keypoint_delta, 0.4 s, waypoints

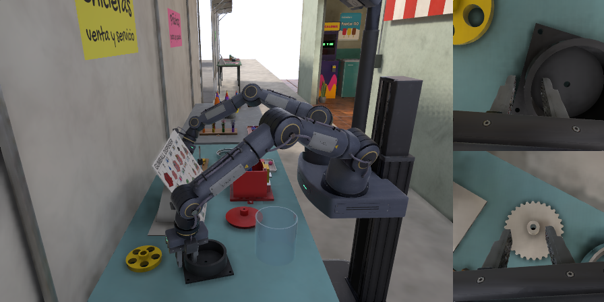R -259 583 1433, -46 83 -32, -56 0 83, 45. L -128 607 739, -9 98 19, 91 0 42, 34. Base. Camera 641, -1 34 94, 100 2 0

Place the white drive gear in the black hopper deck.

R500500500 L500500500469500486530500514 B500500500
